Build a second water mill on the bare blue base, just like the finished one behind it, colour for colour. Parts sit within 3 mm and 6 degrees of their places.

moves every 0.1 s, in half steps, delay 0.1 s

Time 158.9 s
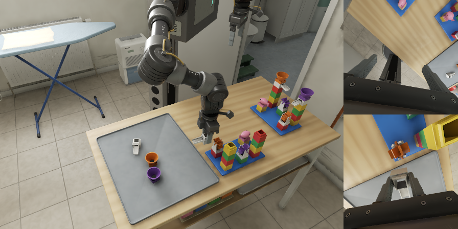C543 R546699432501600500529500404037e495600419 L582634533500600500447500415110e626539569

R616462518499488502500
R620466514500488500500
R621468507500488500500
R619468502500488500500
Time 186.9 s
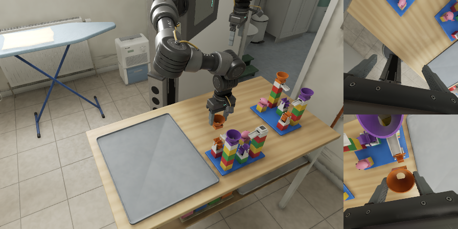C543 R556685442500600500409500459059e508592419 L583634533500600500447500415110e626539569

R631466486500496500500e612462530
R630468479498496499500e609468537
R621474474498496499500e602474542
R609480473
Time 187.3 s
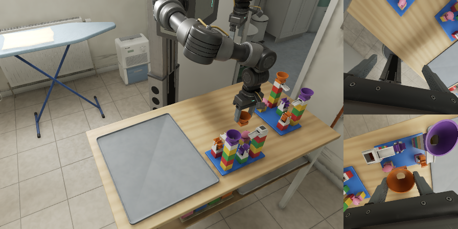C543 R584677439499600500410500456059e531584425 L583635534500600500447500415110e626539570

R585490477
R557498483
R527504491
R509502495
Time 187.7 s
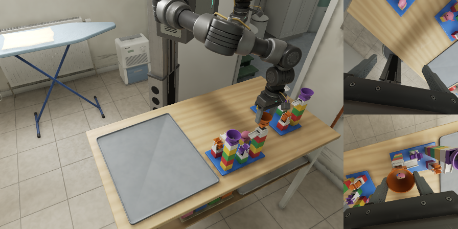C543 R601674435499600500411500455059e546582432 L583634534500600500447500415110e626539570

hold
hold
R499500502500498500500
hold
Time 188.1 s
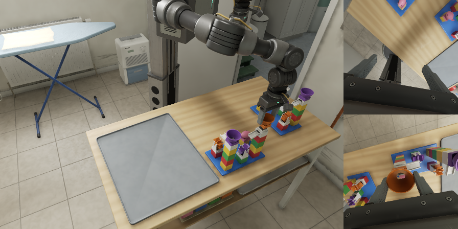C543 R603674434500600500411500455059e547582433 L582634533500600500447500415110e626539570

hold
R498514499
R498526499
R498532499
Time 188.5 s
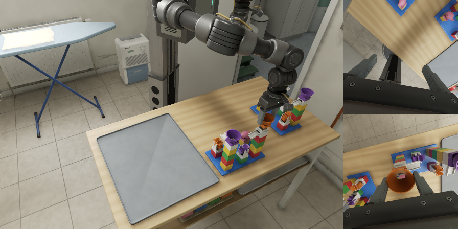C543 R603675434500600500411500455059e547583433 L583634534500600500447500415110e626539570

R500526500
R500522500
R500518500
R497512501
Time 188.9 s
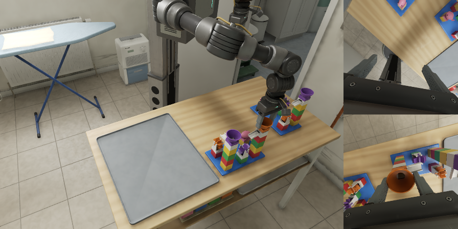C543 R603681434500600500411500455059e548586433 L583634533500600500447500415110e626539570

R497508501
hold
R498508499
hold
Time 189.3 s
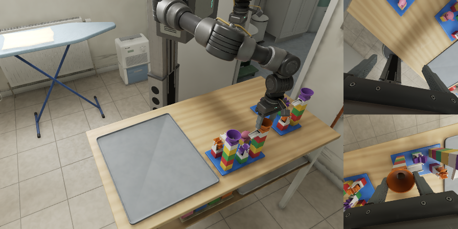C543 R603681434500600500411500455059e548587433 L582634534500600500447500415110e626539570

hold
R498504499
R498500499500498500513
hold
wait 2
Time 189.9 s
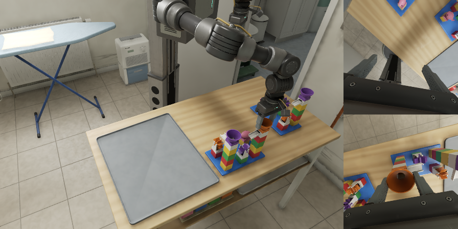C543 R603681434501600500411501454060e547587432 L583635533500600500447500415110e626539570

R499496502
R498478504
R497460507500500500508
R490448522
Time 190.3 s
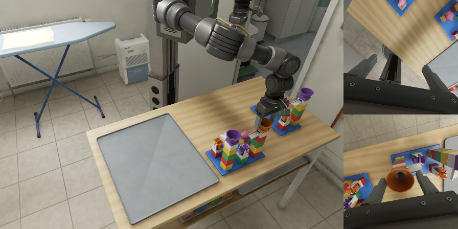C543 R603680434500600500411500454072e547586432 L583634533500600500447500415110e626539570

R481446544e487458496
R468454576e484448497
R455462603
R447472619
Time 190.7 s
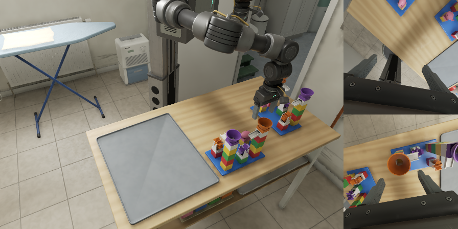C543 R600670442501600500411500454080e544578431 L583634533500600500447500415110e626539570

R448476621e508466511
R447484623e524466520
R444490624e533476525
R447496619e539494525
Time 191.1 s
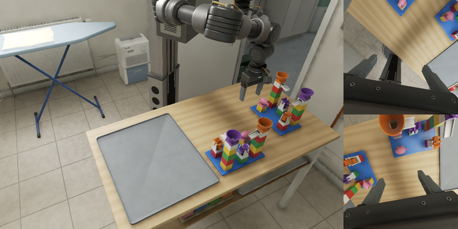C543 R590665465501600499411500454080e545571433 L582634533500600500447500415110e626539570

R455500607e547498532
R464502583
R475504557
R488502530
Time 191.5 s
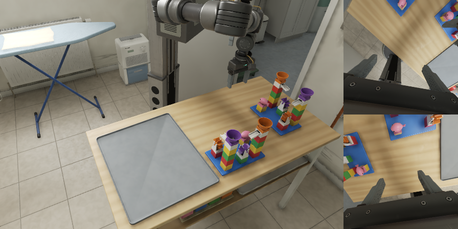C543 R580665486501600499411500454080e553570438 L582634534500600500447500415110e626539570

hold
R499500502
hold
hold
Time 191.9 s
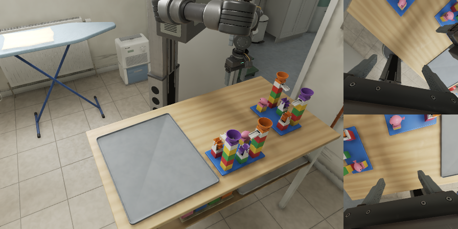C543 R579665489500600500411500454080e555571440 L583634534500600500447500415110e626539570

hold
R500500500
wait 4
R499500502
hold
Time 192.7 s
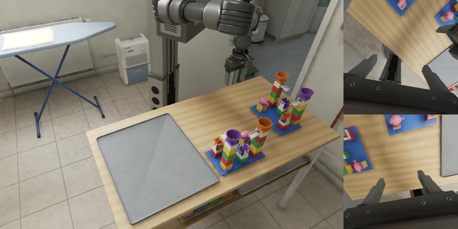C543 R579666489500600500411500454080e555571440 L582634533500600500447500415110e626539570

hold
hold
hold
hold
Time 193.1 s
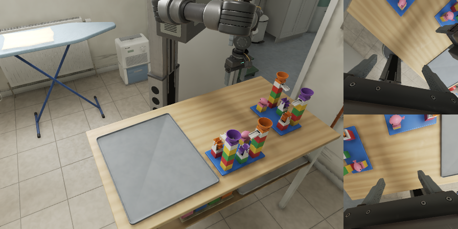C543 R579666489500600500411500454080e555571440 L583634534500600500447500415110e626539570

R500500500
hold
hold
hold
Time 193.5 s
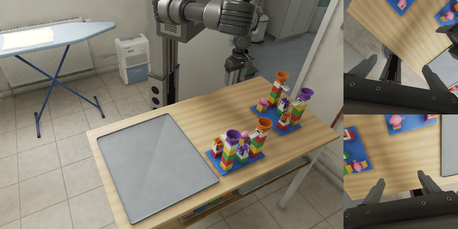C543 R579666489500600500411500454080e555571440 L583634534500600500447500415110e626539570

done
